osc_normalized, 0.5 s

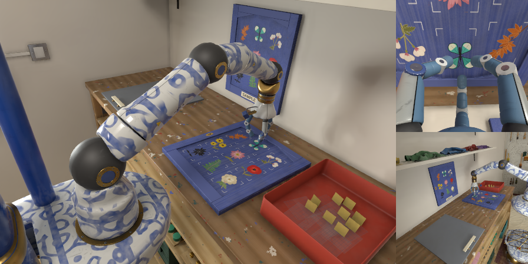R 666 67 63, 0 2 -100, 53 84 2, 34, tips 0 -25 147, 21 12 147, -22 13 147. Base. Camera -29 -462 593, 51 68 -53, 81 -59 3

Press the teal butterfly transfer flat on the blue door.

[-0.008, -0.013, -0.099, 0.000, 0.000, 0.042, 0.53, 0.000, 0.000, 0.000, 0.000, 0.000, 0.000, 0.000, 0.000, 0.000, 0.000, 0.000, 0.000]
